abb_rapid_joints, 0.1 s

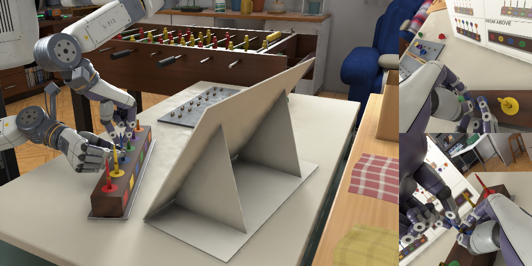R joints -3 4 -49 108 -56 -45 137, 475 82 73, 62 73 -28, 76 -64 0, 0, tips 15 37 124, 16 56 125, 7 44 64, -10 42 57, -22 41 52. L joints 93 15 -111 105 74 -104 158, 478 87 107, 0 0 -100, -38 -92 0, 0, tips 15 -37 124, 16 -54 125, 6 -44 74, -10 -40 66, -22 -39 59. Torso joints 660. Base. Camera 1098 -397 448, -58 71 -40, 78 63 0
T_ROB_R: MoveAbsJ [-3.2,4.3,-48.6,108.4,-56.1,-44.9,136.5], vmax, fine, tool0;
T_ROB_R: g_MoveTo 0.0;
T_ROB_R: Set_thumb [15.1,37.1,123.9];
T_ROB_R: Set_index [16.2,55.7,125.3];
T_ROB_R: Set_middle [6.7,44.3,64.4];
T_ROB_R: Set_ring [-10.5,42.4,57.1];
T_ROB_R: Set_little [-21.5,41.4,51.9];
T_ROB_L: MoveAbsJ [93.3,15.3,-110.7,105.3,73.8,-104.4,158.2], vmax, fine, tool0;
T_ROB_L: g_MoveTo 0.0;
T_ROB_L: Set_thumb [15.1,-37.0,124.1];
T_ROB_L: Set_index [16.3,-54.4,125.3];
T_ROB_L: Set_middle [6.0,-43.9,73.7];
T_ROB_L: Set_ring [-9.7,-40.2,65.6];
T_ROB_L: Set_little [-21.5,-39.0,59.0];
Set_torso [659.6];
Set_base [0.0,0.0,0.0];

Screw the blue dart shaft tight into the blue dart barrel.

T_ROB_R: Set_thumb [16.7,44.9,121.4];
T_ROB_R: Set_index [17.0,49.8,123.9];
T_ROB_R: Set_middle [6.6,44.2,64.2];
T_ROB_R: Set_ring [-10.6,42.7,56.7];
T_ROB_R: Set_little [-20.7,40.6,52.7];
T_ROB_L: Set_thumb [15.9,-47.2,120.5];
T_ROB_L: Set_index [17.2,-46.4,121.8];
T_ROB_L: Set_middle [6.0,-43.8,71.0];
T_ROB_L: Set_ring [-9.7,-40.2,62.9];
T_ROB_L: Set_little [-20.7,-40.1,56.1];
